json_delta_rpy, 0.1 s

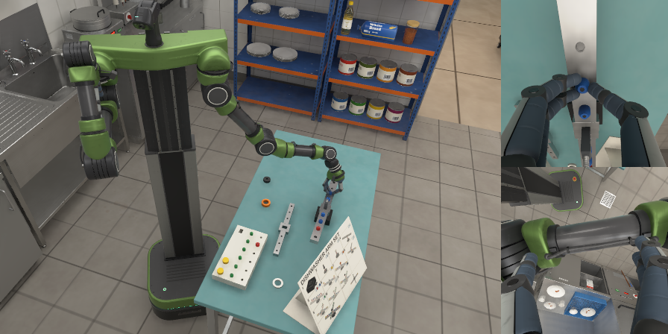R 253 -201 1659, 0 0 -100, 100 0 0, 126, tips 0 -75 146, 12 74 147, -12 74 147. L 130 809 943, 5 -6 -100, 64 77 -1, 9, tips 0 13 145, 12 -13 147, -12 -13 147. Base. Camera 1488 93 2451, -72 15 -68, 17 98 3

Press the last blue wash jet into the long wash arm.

{"right": {"position": {"x": -0.1, "y": -0.5, "z": 0.0}}, "left": {"position": {"x": 0.0, "y": -0.1, "z": -2.5}, "grip": 0.00}}
